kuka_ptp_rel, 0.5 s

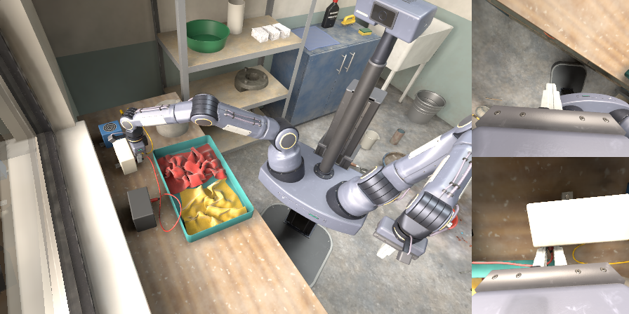R joints 35 52 -45 52 28 66 -43, 401 -687 54, 4 -2 -100, -42 -91 0, 12. L joints -12 -5 -7 108 -21 80 9, 335 273 287, 0 0 -100, 0 -100 0, 0. Torso joints 521. Base. Camera 888 81 1042, -58 -33 -75, -58 81 8

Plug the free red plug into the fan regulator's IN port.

R: PTP_REL {A1 -0.12, A2 -0.51, A3 0.03, A4 1.11, A5 -0.09, A6 -0.56, A7 -0.46}
R: GRIP(0.0)
